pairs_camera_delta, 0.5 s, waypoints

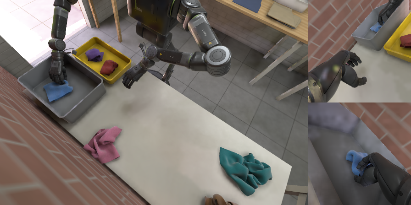R -592 -145 980, -9 62 78, -7 78 -62, 22, tips 15 28 125, 21 65 126, 4 67 125, -12 65 121, -28 68 109. L -132 -123 871, -20 48 85, 84 -37 40, 50, tips 15 -14 124, 21 -79 125, 4 -79 125, -13 -80 122, -27 -82 110. Base. Camera 892, 7 -42 -90

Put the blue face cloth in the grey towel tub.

R: position x=-1 y=+5 z=-4 rotation rx=-1.3 ry=+0.1 rz=-0.1 grip=-22 thumb thumb_x=+4 thumb_y=+35 thumb_z=-15 index index_x=-1 index_y=-19 index_z=-6 middle middle_x=+0 middle_y=-10 middle_z=-4 ring ring_x=+0 ring_y=-6 ring_z=+0 little little_x=+0 little_y=-6 little_z=+0 | L: position x=+0 y=+1 z=+0 grip=+1 thumb thumb_x=+0 thumb_y=+0 thumb_z=+0 index index_x=+0 index_y=+0 index_z=+0 middle middle_x=+0 middle_y=+0 middle_z=+0 ring ring_x=+0 ring_y=+0 ring_z=+0 little little_x=+0 little_y=+0 little_z=+0 | base forward=+0 left=+0 turn_left=+0.0
